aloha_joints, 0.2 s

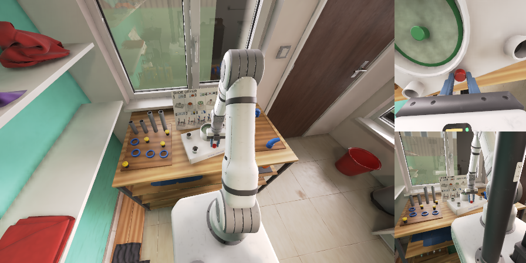R joints 11 36 120 0 33 0, 465 -75 89, -16 3 -99, -19 -98 0, 29. Torso joints 521. Base. Head -12 49. Camera 0 134 790, 65 -13 -75, -20 -98 0
[0.186, 0.630, 2.097, 0.005, 0.583, 0.005, 0.26, 0.521, 0.000, 0.000, 0.000, -0.201, 0.852]

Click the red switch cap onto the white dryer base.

[0.186, 0.632, 2.097, 0.005, 0.581, 0.005, 0.37, 0.521, 0.000, 0.000, 0.000, -0.200, 0.851]
